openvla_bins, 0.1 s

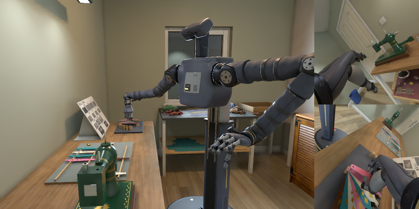R -217 137 1698, 7 98 17, 15 15 -98, 7, tips 17 29 107, 18 60 108, 7 44 71, -10 40 63, -22 40 57. L 225 195 724, -59 75 -28, 58 64 49, 96, tips 15 12 123, 21 -106 124, 4 -106 125, -13 -107 122, -28 -104 102. Base. Camera 459, -1 -99 -16

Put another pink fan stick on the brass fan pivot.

128 130 128 128 128 128 13 128 128 128 128 128 128 128 128 128 128 128 128 128 128 128 128 128 128 128 128 128 255 128 128 128 128 128 128 128 128 128 128 128 128 128 128 128 128 128 128
